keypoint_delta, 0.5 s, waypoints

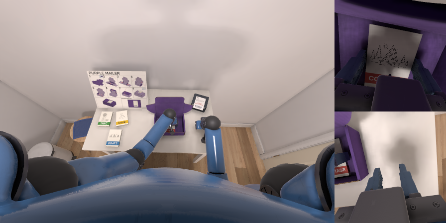R 215 768 335, 0 94 34, 100 0 0, 36. L 15 881 391, 0 99 13, 100 0 1, 94. Base. Camera 1699, 0 86 50, 100 0 0

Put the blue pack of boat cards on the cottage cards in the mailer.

R500500500 L500468499496501499496498500 B500500500
